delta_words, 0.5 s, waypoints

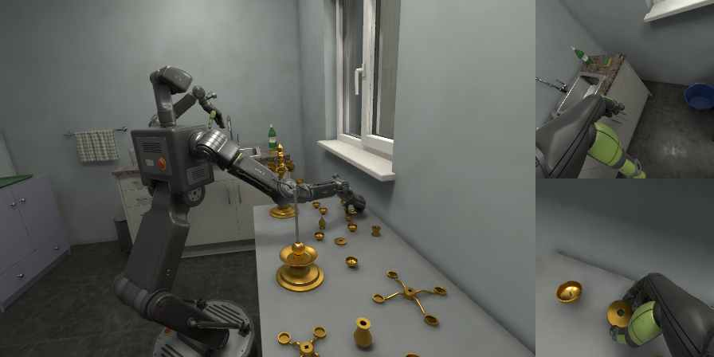R 383 557 1209, -4 90 43, 100 0 9, 28, tips 16 16 125, 15 75 125, 6 44 74, -10 40 66, -21 39 59. L -322 123 1620, -3 100 -9, -55 -10 -83, 96, tips 15 12 123, 21 -106 124, 4 -106 125, -13 -107 122, -28 -104 102. Base. Camera 572, -2 28 96, 100 8 0

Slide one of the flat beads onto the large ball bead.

R right 1 up 5 tipaway 0 close 17t500516498i502486498m500500494r500500494l501500496 L right 1 B500500500
